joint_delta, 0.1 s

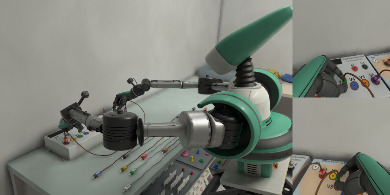R joints 88 29 -79 64 68 -38 61, 746 -72 891, 13 57 -81, 98 -18 3, 2, tips 15 35 124, 16 58 126, 7 45 62, -10 43 56, -22 42 51. L joints 104 47 -105 68 116 -32 25, 713 218 908, 6 -59 -81, -100 -9 -1, 1, tips 15 -35 124, 16 -58 126, 6 -45 63, -10 -43 56, -21 -41 51. Torso joints 193. Base. Camera -110 858 1419, 54 -77 -34, -82 -58 2

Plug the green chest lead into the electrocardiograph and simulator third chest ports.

R502497500497503493498498t502512496i502489496m500500500r500500500l500500500 L497504501501502504498499t501489496i502512496m500500500r500500500l500500500 B500500500
